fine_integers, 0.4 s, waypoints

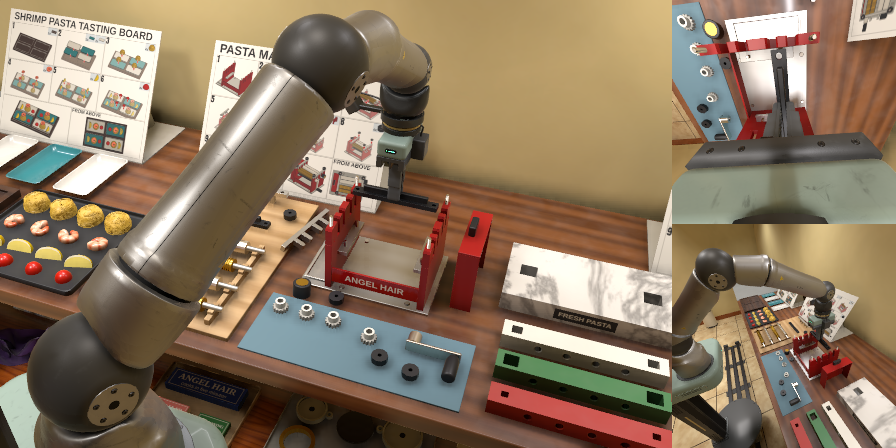R 639 -145 165, -1 1 -100, 100 0 -1, 7. Base. Camera -286 -372 777, 76 28 -59, 35 -94 2
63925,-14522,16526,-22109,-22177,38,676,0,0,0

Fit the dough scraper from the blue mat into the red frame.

64349,-14682,16251,-22113,-22257,-2,0,5,26,0
